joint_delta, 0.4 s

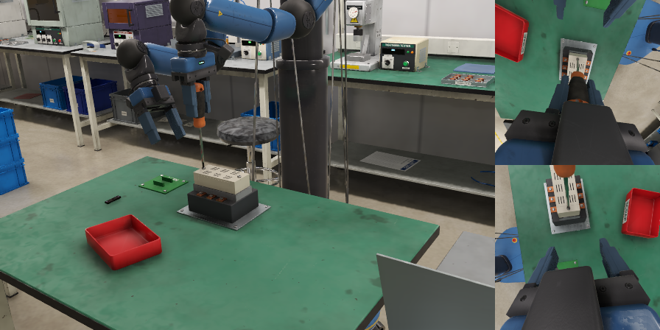R joints 19 5 103 32 -96 -82, 514 -235 163, 32 46 -83, 92 -37 15, 76. L joints -37 44 63 -1 -108 -78, 553 -135 242, 0 2 -100, -91 41 0, 31. Torso joints 830. Base. Camera 1668 281 560, -90 -25 -36, -25 97 -5

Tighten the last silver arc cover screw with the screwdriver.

R453557466523460766468 L508495543501473594469 B500500500
